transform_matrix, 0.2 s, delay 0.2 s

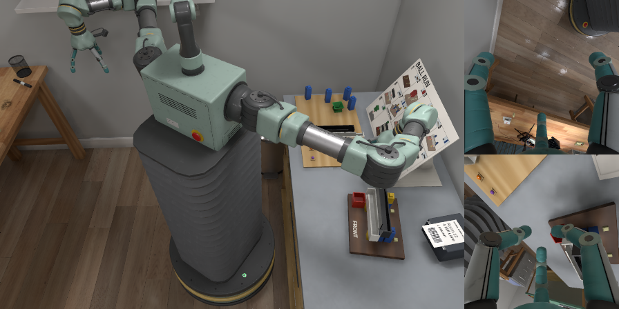R 270 -524 153, -18 34 -92, -55 -82 -19, 36, tips 0 -26 146, 22 13 146, -23 13 147. L 50 607 280, 0 0 -100, 0 -100 0, 142, tips 0 82 147, 71 -41 147, -71 -41 147. Base. Camera -608 -653 1170, 49 42 -77, 58 -81 -7
right matrix: 0.817 -0.546 -0.185 0.270 -0.469 -0.816 0.337 -0.524 -0.335 -0.189 -0.923 0.153; gripper: 0.036; thumb: 0.000 -0.026 0.146; index: 0.022 0.013 0.146; middle: -0.023 0.013 0.147
left matrix: 1.000 -0.001 -0.004 0.050 -0.001 -1.000 -0.001 0.607 -0.004 0.001 -1.000 0.280; gripper: 0.142; thumb: 0.000 0.082 0.147; index: 0.071 -0.041 0.147; middle: -0.071 -0.041 0.147
base: 0.000 0.000 0.000

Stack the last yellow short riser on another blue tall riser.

right matrix: 0.834 -0.510 -0.209 0.322 -0.422 -0.835 0.352 -0.422 -0.354 -0.206 -0.912 0.135; thumb: 0.000 -0.027 0.146
left matrix: 1.000 -0.001 -0.002 0.049 -0.001 -1.000 -0.001 0.607 -0.002 0.001 -1.000 0.280
